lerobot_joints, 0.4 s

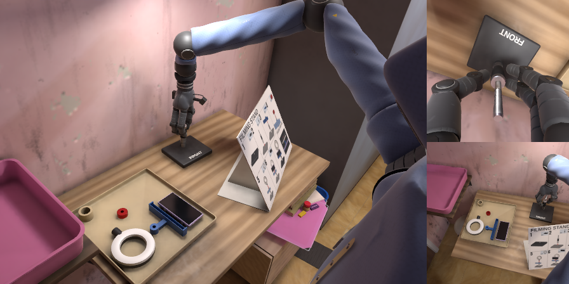R joints 117 36 -133 86 -65 23 30, 871 -361 112, 0 0 -100, -29 96 0, 28, tips 0 -26 177, 15 24 178, -15 25 178. Torso joints 618. Base. Camera 120 462 851, 48 -66 -58, -77 -63 8
{"j1.pos": 117.4, "j2.pos": 35.9, "j3.pos": -133.4, "j4.pos": 86.4, "j5.pos": -65.1, "j6.pos": 23.1, "j7.pos": 30.4, "grip.pos": 18, "thumb_x.pos": 0.0, "thumb_y.pos": -25.8, "thumb_z.pos": 176.7, "index_x.pos": 15.2, "index_y.pos": 24.2, "index_z.pos": 178.0, "middle_x.pos": -15.2, "middle_y.pos": 24.5, "middle_z.pos": 177.9, "t1.pos": 618.5, "forward.pos": 0.0, "left.pos": 0.0, "turn_left.pos": 0.0}

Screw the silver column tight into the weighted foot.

{"j1.pos": 121.4, "j2.pos": 32.8, "j3.pos": -141.6, "j4.pos": 87.6, "j5.pos": -57.8, "j6.pos": 26.8, "j7.pos": -15.0, "grip.pos": 18, "thumb_x.pos": 0.0, "thumb_y.pos": -26.1, "thumb_z.pos": 176.7, "index_x.pos": 15.2, "index_y.pos": 24.6, "index_z.pos": 177.9, "middle_x.pos": -15.2, "middle_y.pos": 24.6, "middle_z.pos": 177.8, "t1.pos": 617.1, "forward.pos": 0.0, "left.pos": 0.0, "turn_left.pos": 0.0}
